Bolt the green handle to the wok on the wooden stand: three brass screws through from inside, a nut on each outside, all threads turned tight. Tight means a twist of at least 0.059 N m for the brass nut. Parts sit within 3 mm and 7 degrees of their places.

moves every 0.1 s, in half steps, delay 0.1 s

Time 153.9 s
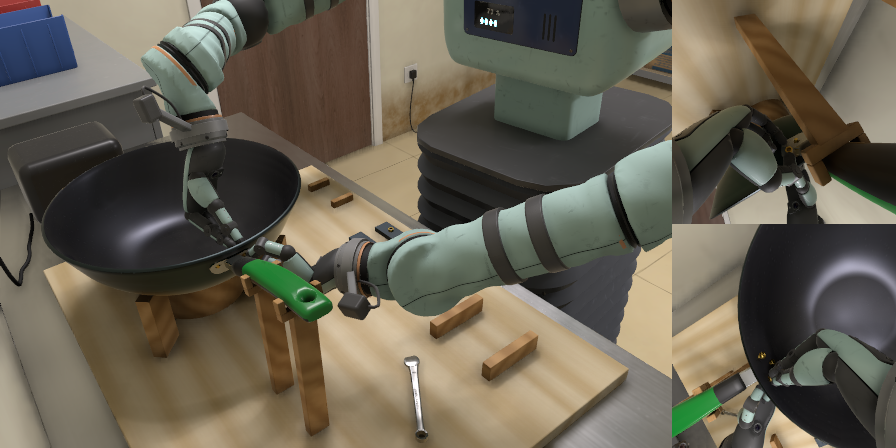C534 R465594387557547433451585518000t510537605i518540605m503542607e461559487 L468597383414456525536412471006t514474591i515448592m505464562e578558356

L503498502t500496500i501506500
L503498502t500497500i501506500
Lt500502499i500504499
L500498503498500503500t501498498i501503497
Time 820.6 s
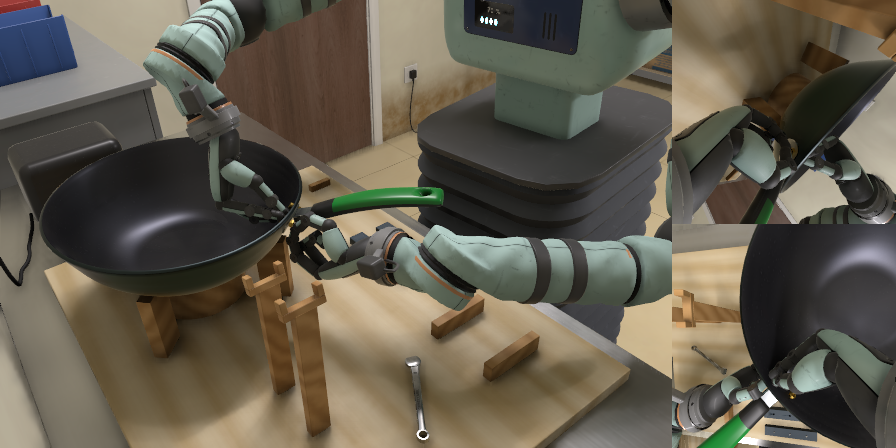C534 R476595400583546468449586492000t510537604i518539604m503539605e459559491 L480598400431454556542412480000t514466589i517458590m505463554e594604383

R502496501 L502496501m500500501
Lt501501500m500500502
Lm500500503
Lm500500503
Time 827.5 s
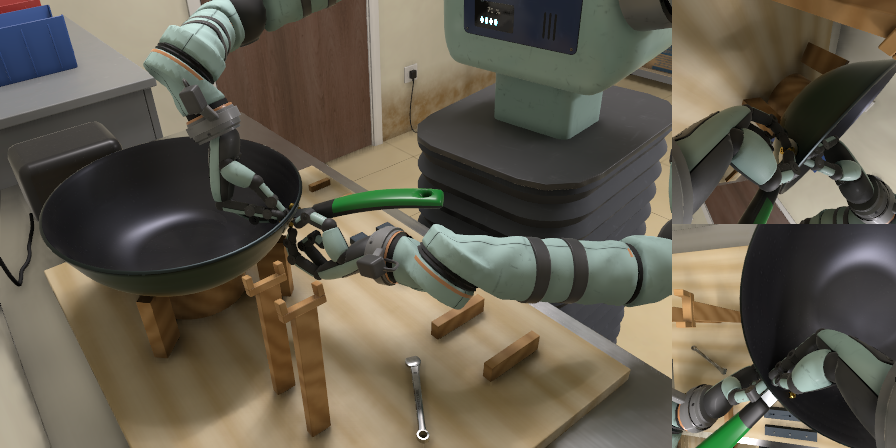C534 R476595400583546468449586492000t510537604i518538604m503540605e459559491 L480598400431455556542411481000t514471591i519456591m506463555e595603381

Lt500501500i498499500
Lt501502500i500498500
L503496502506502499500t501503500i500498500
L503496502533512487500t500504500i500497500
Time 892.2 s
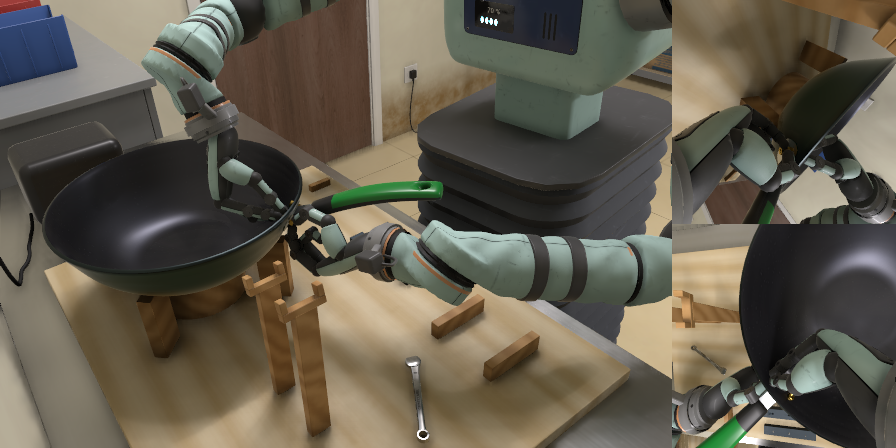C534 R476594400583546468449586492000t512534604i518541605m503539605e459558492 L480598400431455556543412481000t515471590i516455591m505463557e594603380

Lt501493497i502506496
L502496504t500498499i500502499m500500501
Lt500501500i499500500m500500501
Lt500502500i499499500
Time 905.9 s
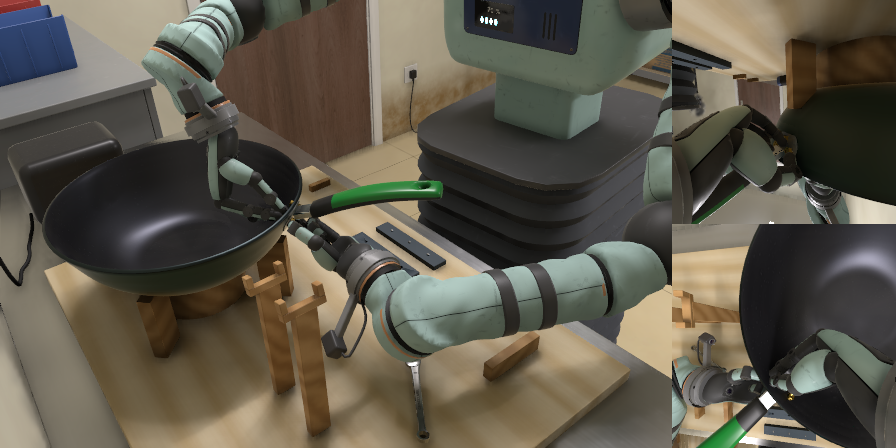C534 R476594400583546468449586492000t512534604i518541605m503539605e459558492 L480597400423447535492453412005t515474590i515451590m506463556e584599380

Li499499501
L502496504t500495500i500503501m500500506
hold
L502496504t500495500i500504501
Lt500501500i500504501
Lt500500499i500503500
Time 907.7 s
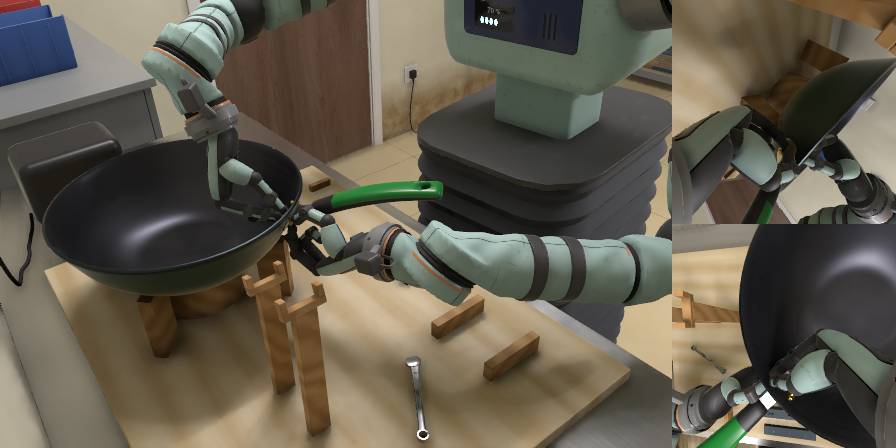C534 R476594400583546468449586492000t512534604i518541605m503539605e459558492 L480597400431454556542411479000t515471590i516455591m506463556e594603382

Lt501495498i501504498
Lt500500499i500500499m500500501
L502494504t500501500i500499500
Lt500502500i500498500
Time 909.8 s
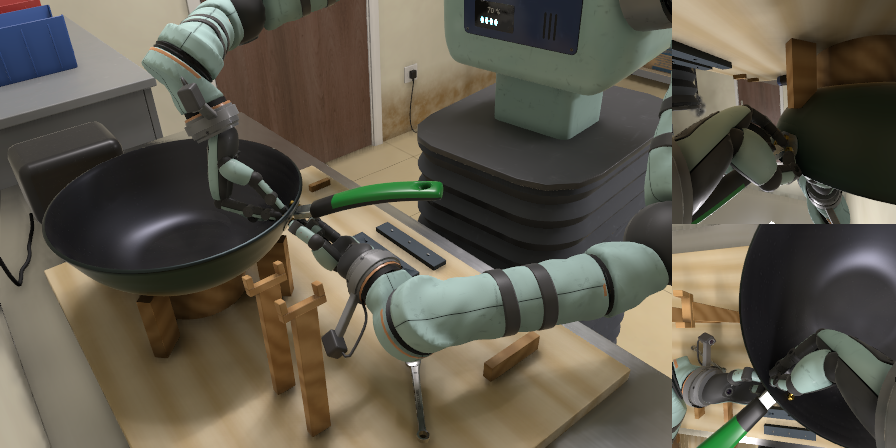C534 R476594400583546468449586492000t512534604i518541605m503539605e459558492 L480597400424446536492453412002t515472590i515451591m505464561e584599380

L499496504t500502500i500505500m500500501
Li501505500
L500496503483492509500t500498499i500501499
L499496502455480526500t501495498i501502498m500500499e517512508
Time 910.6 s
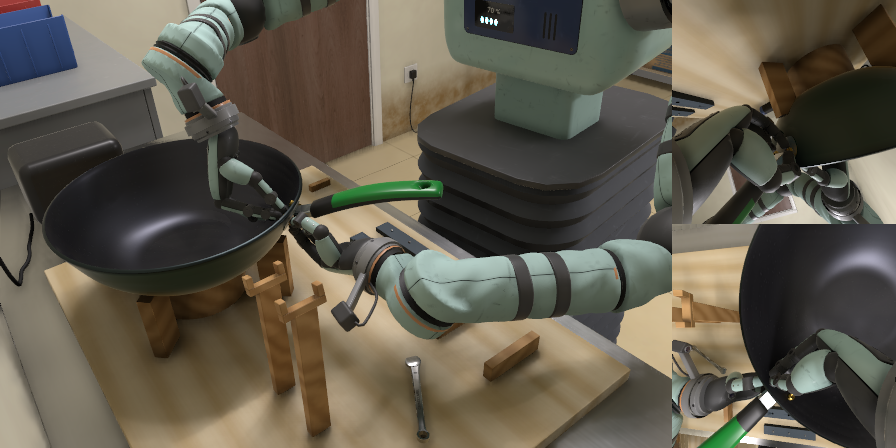C534 R476594400583546468449586492000t512534604i518541605m503539605e459558492 L480597401429446546521422441000t515472590i516455591m505464560e589602381

L500496503439480527500t501493498i501505498m500500498
L500494503472490514500t501493497i501505497m500500498
L502494504492496504500
Lt500492497i501507497m500500498
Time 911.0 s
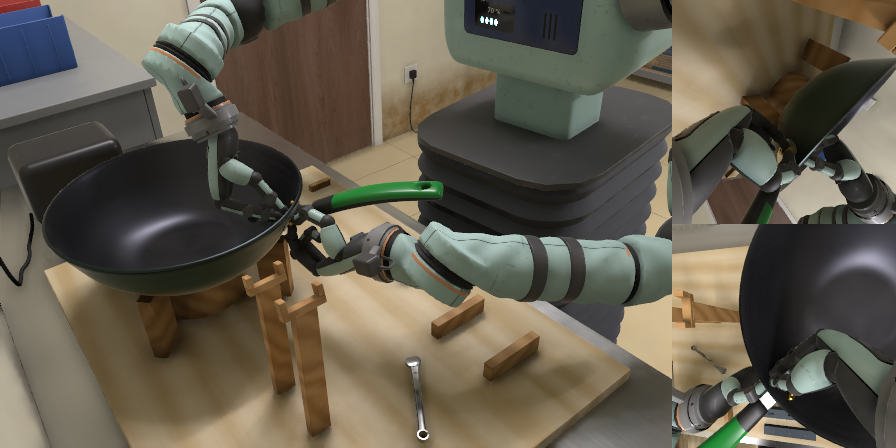C534 R476594400583546468449586492000t512534604i518541605m503539605e459558491 L480598400431454556542411479000t515472590i516455591m505464558e594603381

hold
Li501507496m500500498
Lt501496498i501503498m500500499
Lt500501500i500500499m500500501
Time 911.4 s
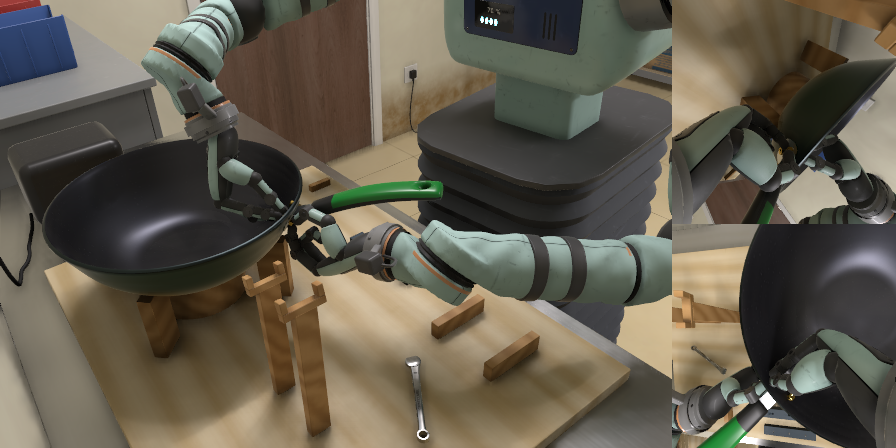C534 R476594400583546468449586492000t512534604i518541605m503539605e459558492 L480598400431455556542411480000t515471591i516455592m505464556e594603381

Li500499500
L500494503500500500500t500502500i500498500
L500494503523508490500t500503500i500497500
L502496504553518477500t500504500i499497500
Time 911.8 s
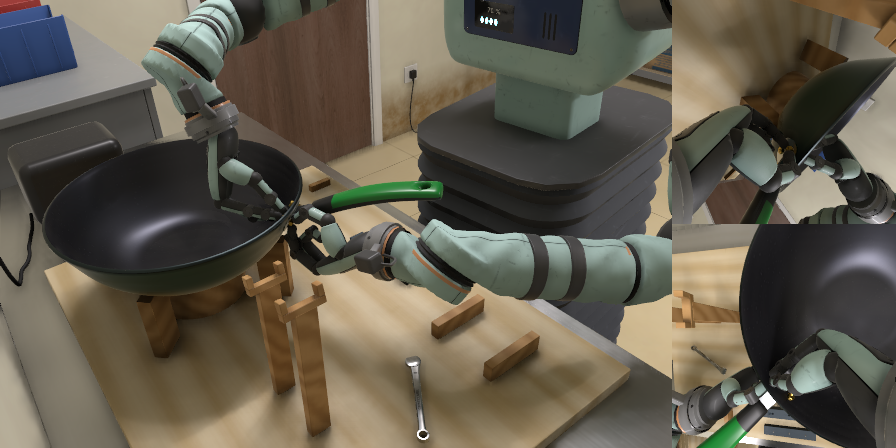C534 R476594400583546468449586492000t512534604i518541605m503539605e459558492 L480597401431455556542411480001t515472590i516453591m505464557e594603381

L503496502569524469500t500504500i499497500
L502494501574528466500i499497500m500500501
L502494501572528465500t500501500
L503494502569528462500t500498500
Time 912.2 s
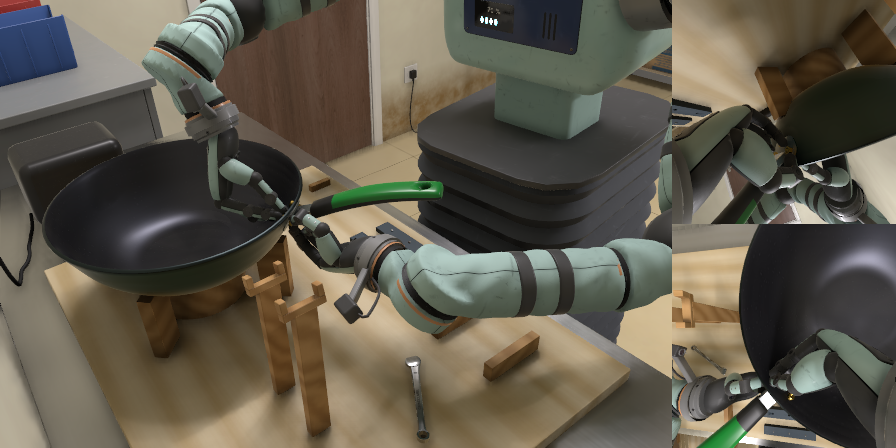C534 R476594400583546468449586492000t512534604i518541605m503539605e459558492 L480597400427445542512430429007t515476590i515450590m505464557e587600380

L503492502548522474500
L502494504520510490500i499498502
Li499498502
L500496503
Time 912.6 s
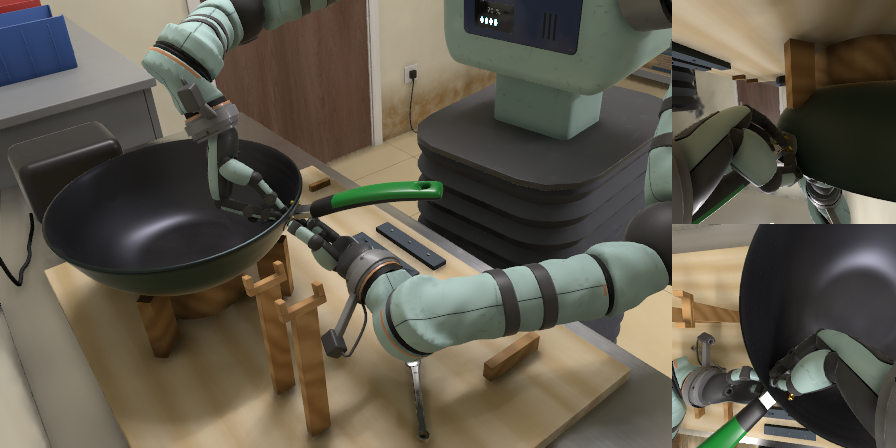C534 R476594400583546468449586492000t512534604i518541605m503539605e459558492 L480597400424446535492453412006t515475590i515450590m505464558e584599380

Li499497502
hold
hold
hold
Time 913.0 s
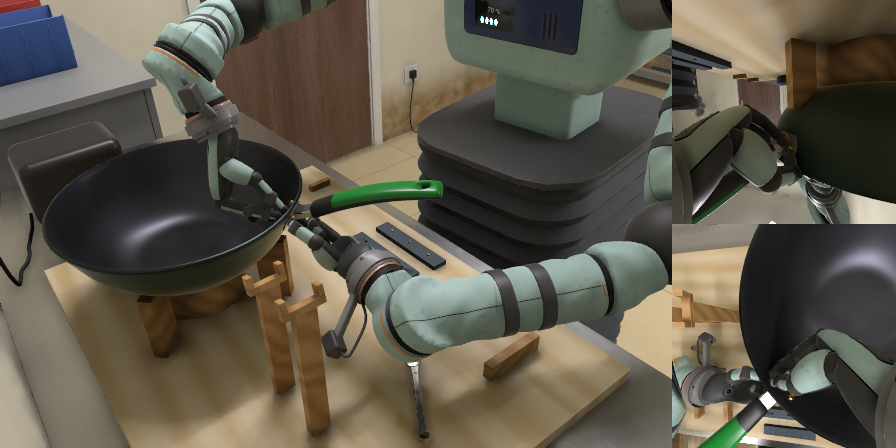C534 R476594401583546468449586492000t512534604i518541605m503539605e459558492 L480596400424446536492453412006t515474590i515449591m505464558e584599380

L499496504t500497500i500501501m500500505
L501498506t500495500i501504500
Li501504500
Lt500496500i501505500
Lt500502500i500504500
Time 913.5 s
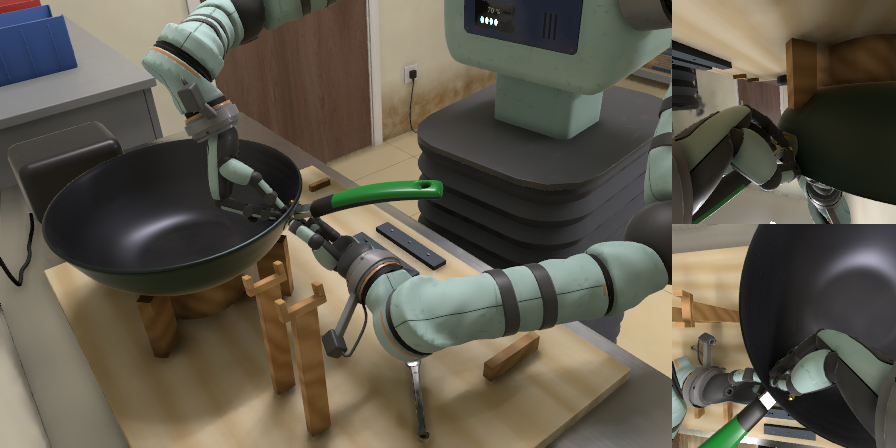C534 R476594401583546468449586492000t512534604i518541605m503539605e459558492 L480597400424446536492453412000t515471590i516453591m505464562e584599380

L499496504495496504500t500501500i499500500
L499498504469486517500t500497498i500502498m500500499
L499498502442476533500t501495498m500500498e521514506
L499498502428472538500i501503499m500500497
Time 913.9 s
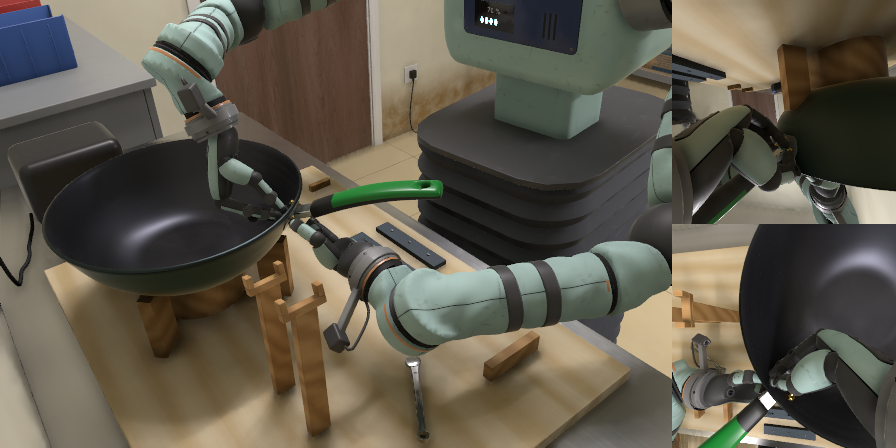C534 R476594401583546468449586492000t512534604i518541605m503538604e459558492 L480597400426445539502440420000t514472590i516454591m505464562e585599380

L499498502425470538500
L502496501425472536500m500500497
L502496501428474531500t499495498i500504498
L500496503454484520500t499494498i500505498m500500498
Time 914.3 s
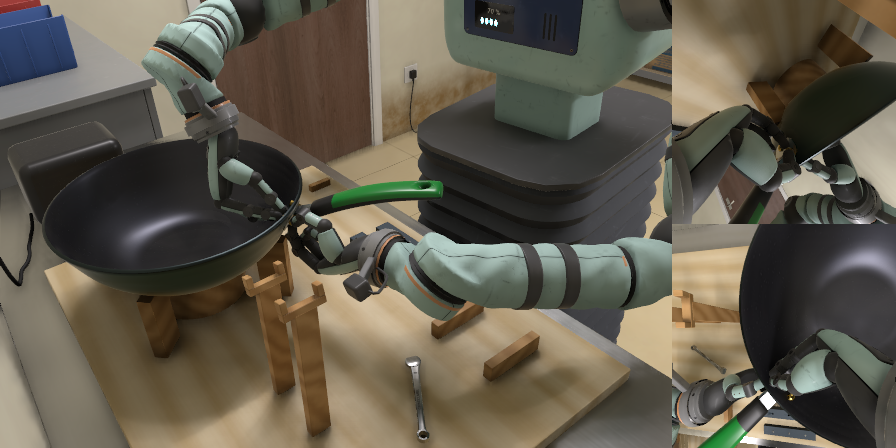C534 R476594400583546468449586492000t512534604i518541605m503539605e459558492 L480597400430451553535413466000t515471590i516455591m505464559e592602381

L500494503483494509500t500493498m500500498
Li501506497m500500498
Lt500492497m500500498
Li501507496m500499498
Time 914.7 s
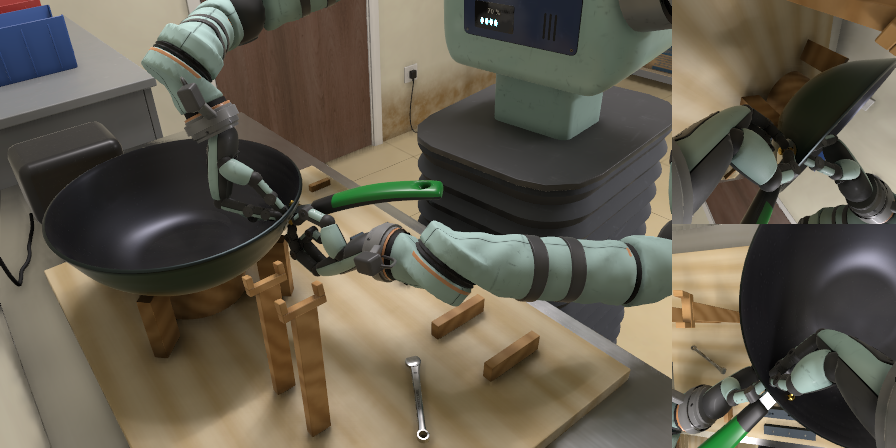C534 R476594400583546468449586492000t512534604i518541605m503539604e459558492 L480597400431454556542411479000t515471590i516455591m505464556e594603381

Lt500494497i501505497m500500499
Lt500498499i500502499m500500501
L502494504t500501500i500499500
Lt500502500i500498500
L502494504505502496500t500503500i500497500
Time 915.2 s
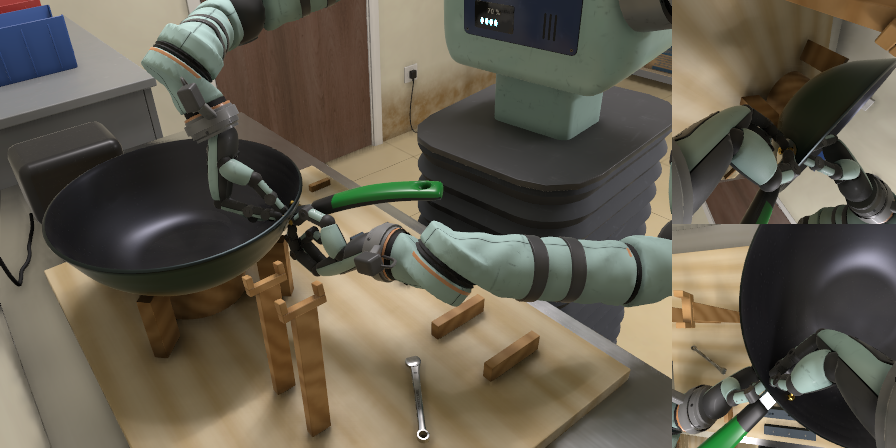C534 R476594400583546468449586492000t512534604i518541605m503539605e459558492 L480597400431454556542412479000t515471590i516454591m505463556e594603381

L500494503534512486500t500503500i500497500
Ri499497499m500501500 L502496501562522475500t500503500i499497500
Ri499496498m500500499 L502496501573526467500i499496500m500500501
Ri499497499m500501500 L503496502572526465500t500500501i499496500m500500502
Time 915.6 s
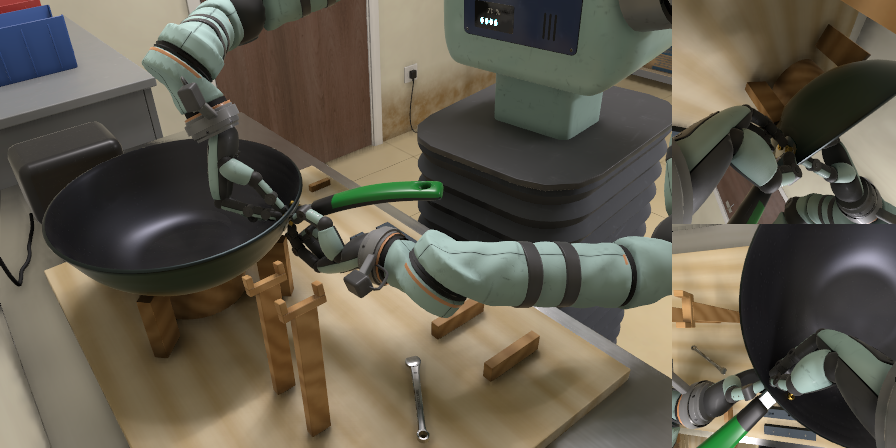C534 R476594400583546468449586492000t512534604i518541605m503539605e459558491 L480597401430448550529416454005t515474590i516451591m505463556e591602380

Ri500497499 L503494502571528463500t500499500m500500503
Ri500496499m500499500 L503492502561528466500t500499500i499497501m500500502
Ri500497499m500501500 L502494501536516480500i499497502
Ri499496498m500499500
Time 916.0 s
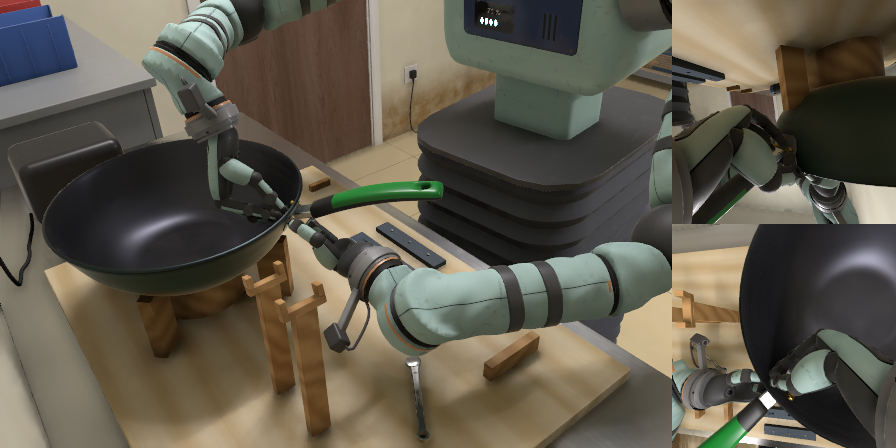C534 R476594400583546468449586492000t512534604i518540605m503539604e459558492 L480596400424446536494451413006t515474590i515449590m505464559e584599379

Li499497502
hold
Ri500496499 L501496506t500497500i500501502m500500503
Lt500495500i500503501
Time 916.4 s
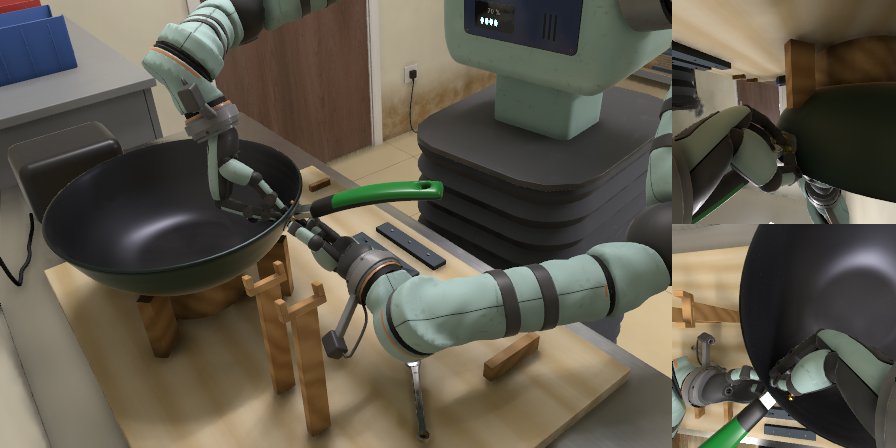C534 R476594400583546468449586492000t512534604i518541605m503539604e459558492 L480597400423446535492453412006t515474590i515448591m505463559e584599379

L500496507i501504501m500500503
Li501505500
Lt500502500i501504500
Rt501506498 Li500505500
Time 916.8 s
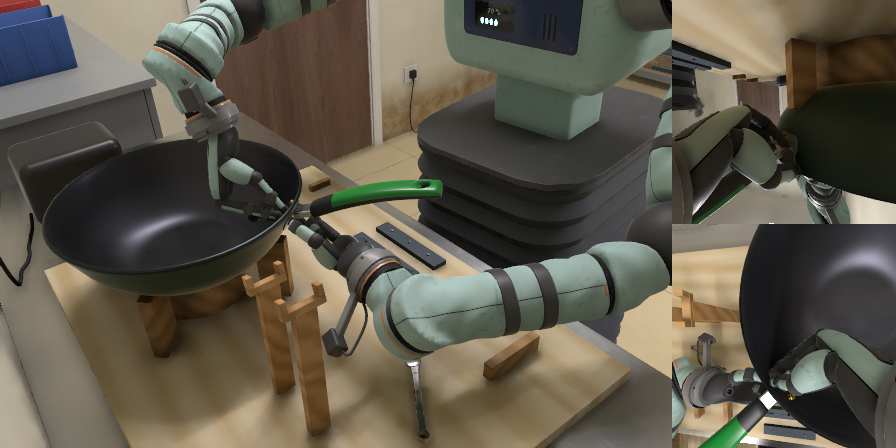C534 R476594401583546468449586492000t512535604i518541605m503539604e459558492 L480597400423446535492453412000t515471591i516453592m505464562e584599380

L500498503494498505500t500498499i500501499
L500498503467486520500t500495498i500502498m500500498e510508507
L499498502440474532500t500494498i500502498
L499496502428470538500m500500497
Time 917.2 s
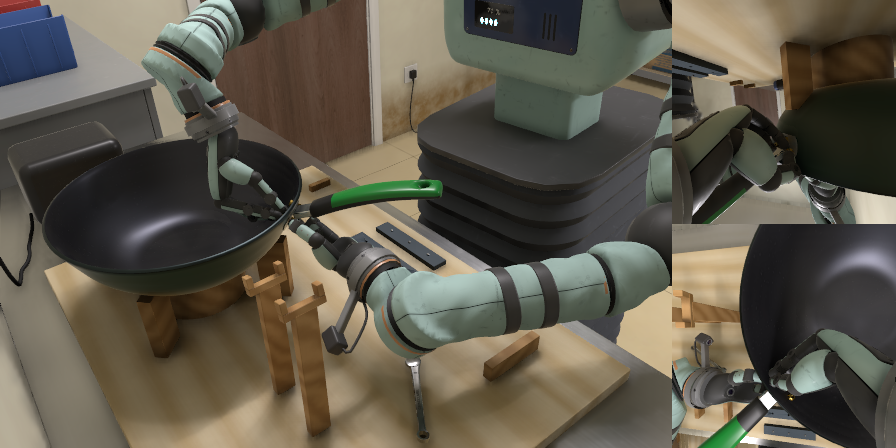C534 R476594400583546468449586492000t512535604i518540605m503538604e459558492 L480597401426445539504439421000t514472590i516455591m505464562e587600380

L502498501426472537500t501494498i501503499m500500497
L500498500425474536500t501493498i501504499
L500496500431476531500t501493497i501505498m500500497
L500496500460486520500
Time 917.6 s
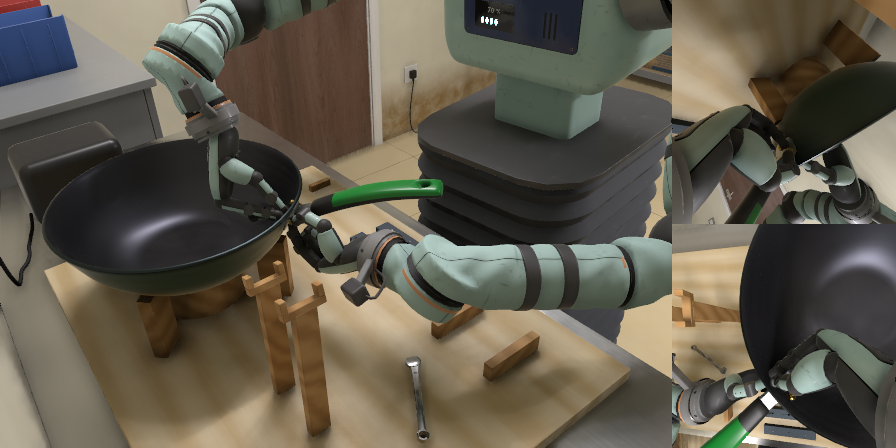C534 R476594401583546468449586492000t511535604i518540605m503538604e459558492 L480597401431450552533414462000t514471590i516454591m505463559e592602380

Lt501492496i501506497m500500498
L500496503499498502500
Lt502490495i501507496m500500498
hold
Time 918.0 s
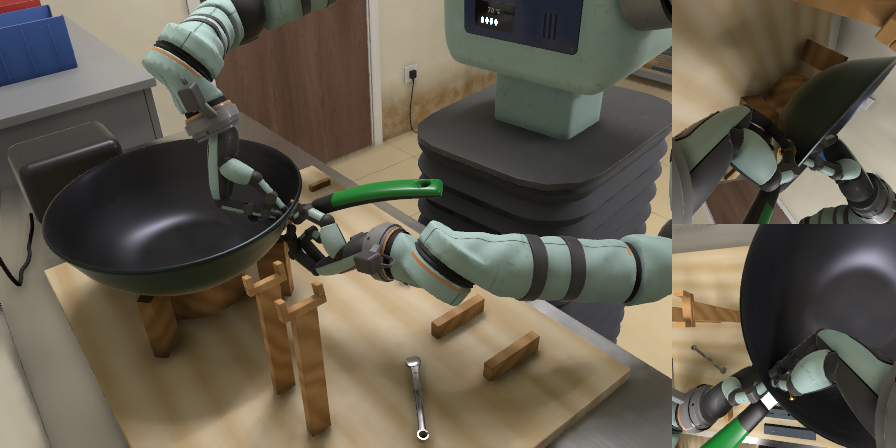C534 R476594400583546468449586492000t511535604i518540605m503538604e459558491 L480597401431454556542412480000t514471591i517454591m506463556e594603381

Lt501492496i500506497
L502494501t500498499i500502499m500500501
Lt500501500i501499500
Lt500502500i501498500
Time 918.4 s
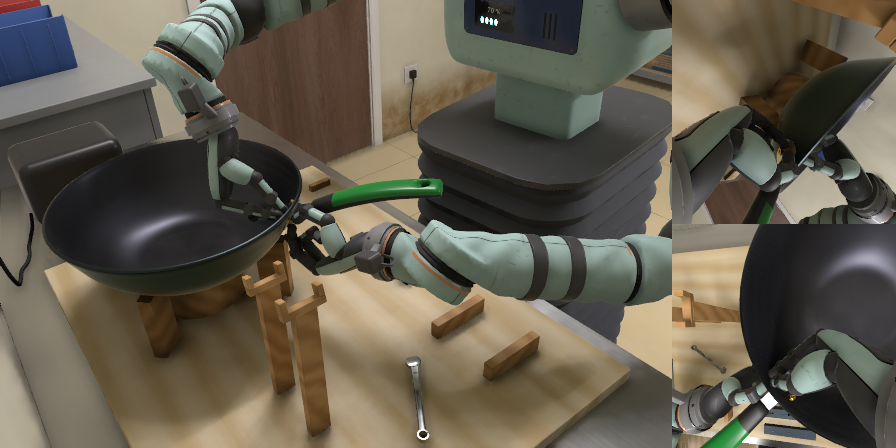C534 R476594400583546468449586492000t511535604i518540605m503538604e459558491 L480597401431454556543412480000t514471591i516454591m506463555e594603380

L500494503508502496500t500503500
L502496504535512484500t500503500i500497500
L503496502561522473500t500504500i500496500
L502496501571526466500e466492502
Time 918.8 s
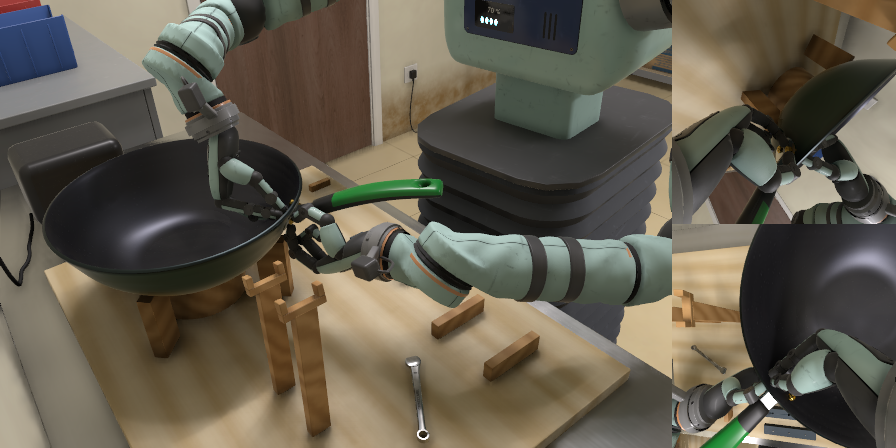C534 R476594401583546468449586492000t511535604i518540605m503538604e459558491 L480597401430451553536413468003t514473590i517452591m506463556e593602380

L502496501572528465500
L502494501571530463500t501500500i499498500m500500502
L503494500564528466500t500499500i499498501m500500503
L503494502537516481500
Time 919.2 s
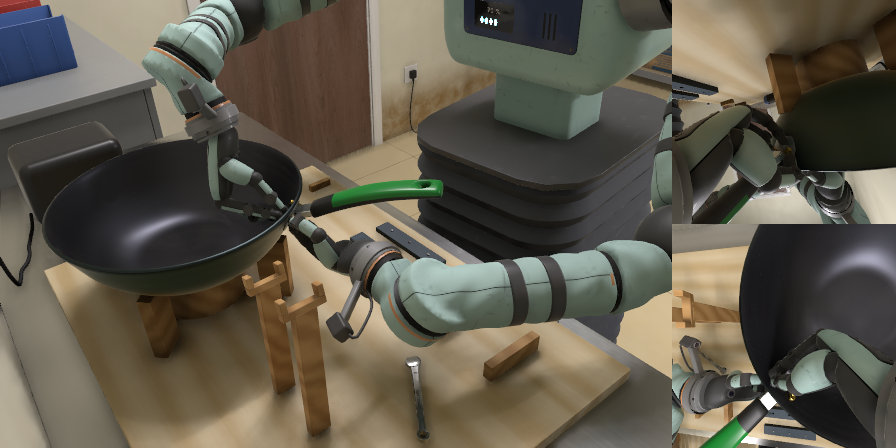C534 R476594400583546468449586492000t512535604i518540605m503538604e459558491 L480597400425446538499444417007t515475590i516449590m506463557e585599380

Lt500499500i499498502
hold
L500494503500500500500i499498502
hold
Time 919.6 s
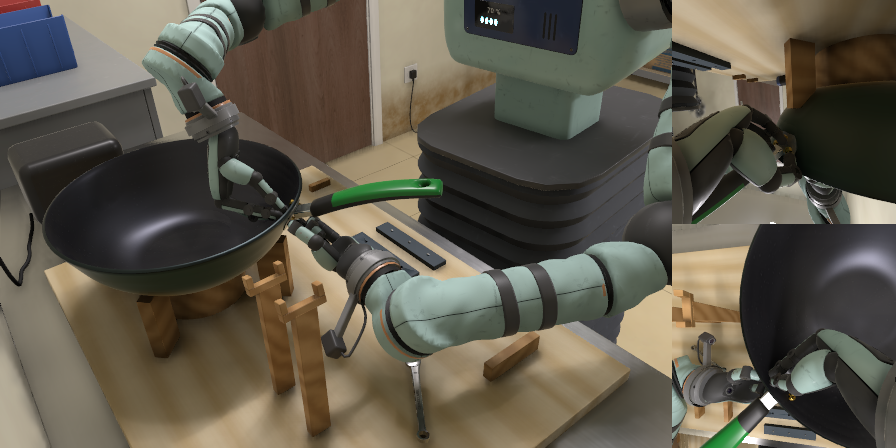C534 R476594401583546468449586492000t512535604i518540605m503538604e459558492 L480597400424446536492453412006t514475590i516449591m506463559e584599380

L500496503
Li500498501
Li500497501
hold
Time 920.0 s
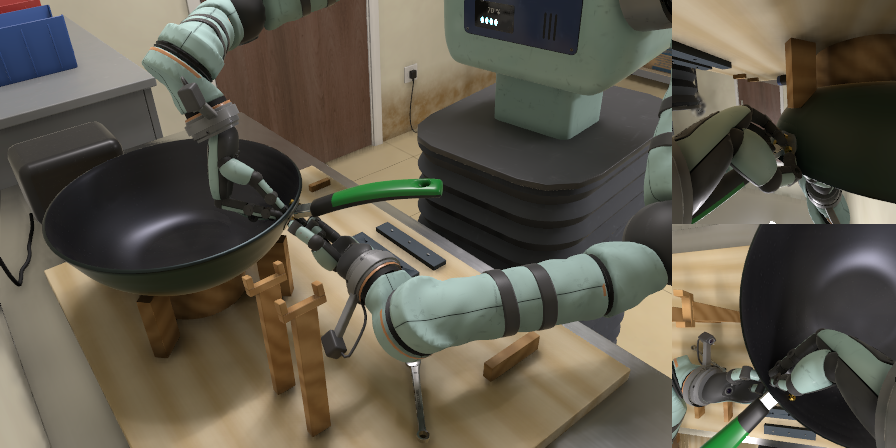C534 R476594401583546468449586492000t512535604i518540605m503538604e459558492 L480596400424446536492453412006t514474590i515449591m506463559e584599380

hold
hold
hold
Li500498502
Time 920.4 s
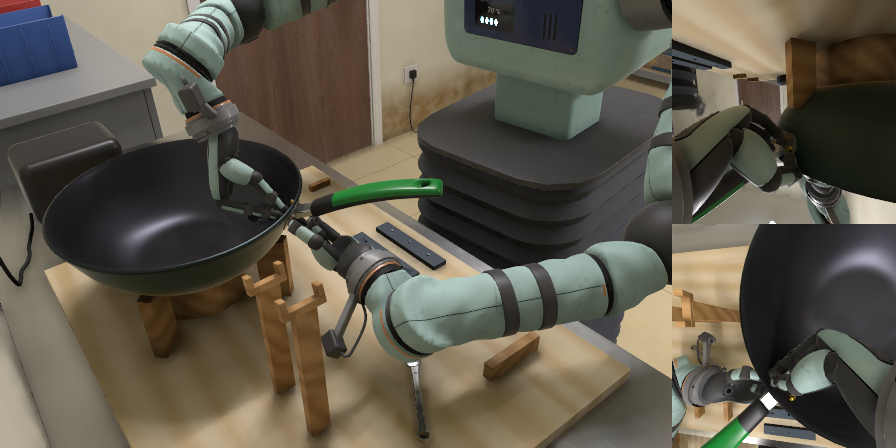C534 R476594401583546468449586492000t512535604i518540605m503538604e459558492 L480596400424446536492453412006t514474590i516448591m506463559e584599380

hold
hold
hold
hold
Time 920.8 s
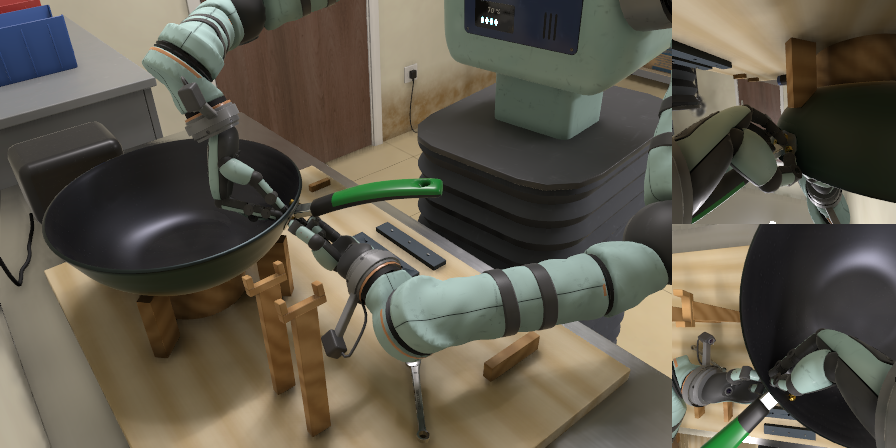C534 R476594401583546468449586492000t512535604i518540605m503538604e459558492 L480596400424446536492453412006t514474590i516448592m506463559e584599380

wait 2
L499496504t500499500i499499501m500500504
L500498507t500495500i499504500
Li500505500
L499496504i500504500
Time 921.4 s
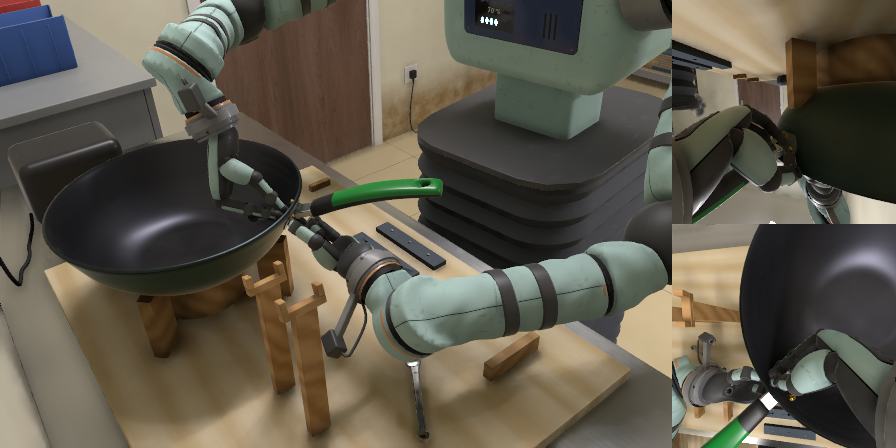C534 R476594401583546468449586492000t512535604i518540605m503538604e459558492 L480597400424446536492453412004t515473590i515450591m506464562e584599380

Lt500502500i500504500
L500496503493496502500i500504500
L500498503469486517500t500500499i500501500
L499498502442476533500t501495498i501502499m500500498
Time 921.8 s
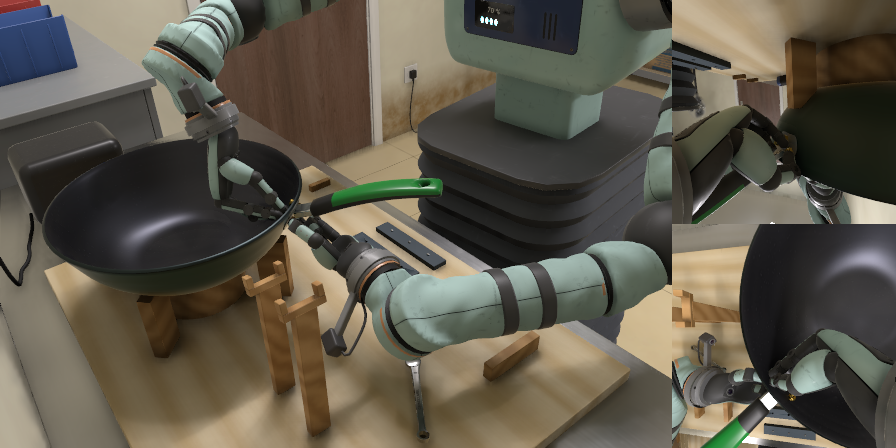C534 R476594401583546468449586492000t512535604i518540605m503538604e459558492 L480597401424446536493452413001t514473591i516454591m506464563e584599380

L499498502430472539500m500500497
L500498500426470537500t500494499i500502499
L500498500426472534500t500495499i500503498m500500497
L500496500430476532500i500504498
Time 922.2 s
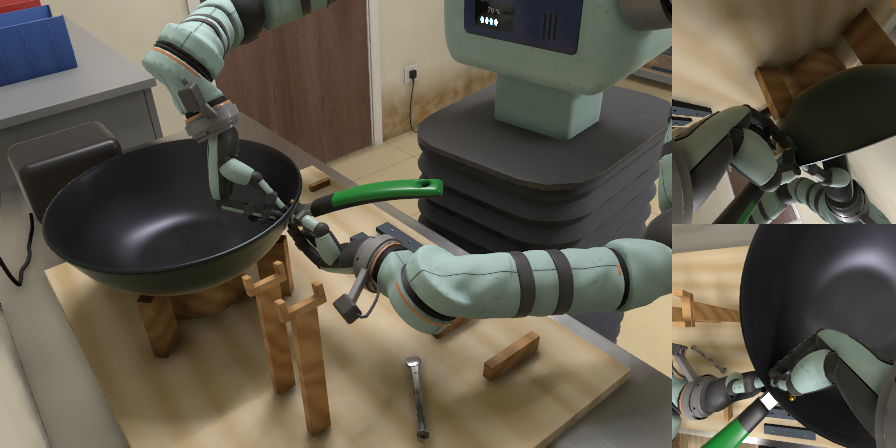C534 R476594401583546468449586492000t511535604i518540605m503538604e459558492 L480597401430449550529416454000t515471590i516454592m506463560e592601380

L500496500457484520500m500500498
L500496503485494506500
hold
hold
